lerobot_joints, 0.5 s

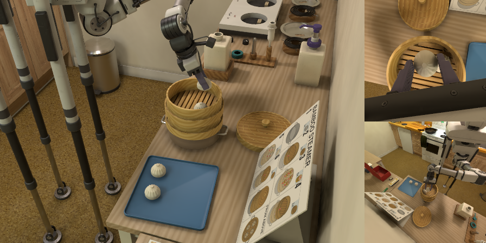R joints -19 109 86 122 96 90 -106, 622 -279 237, 42 1 -91, 4 -100 1, 44. Torso joints 668. Base. Camera 537 -1369 972, 0 77 -64, 100 -3 -3
{"j1.pos": -18.8, "j2.pos": 108.7, "j3.pos": 85.5, "j4.pos": 121.5, "j5.pos": 95.8, "j6.pos": 90.3, "j7.pos": -106.0, "grip.pos": 40, "t1.pos": 668.2, "forward.pos": 0.0, "left.pos": 0.0, "turn_left.pos": 0.0}

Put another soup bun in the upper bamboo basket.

{"j1.pos": -23.1, "j2.pos": 108.3, "j3.pos": 86.9, "j4.pos": 123.4, "j5.pos": 96.6, "j6.pos": 90.6, "j7.pos": -109.4, "grip.pos": 39, "t1.pos": 668.3, "forward.pos": -0.1, "left.pos": -0.1, "turn_left.pos": 0.0}
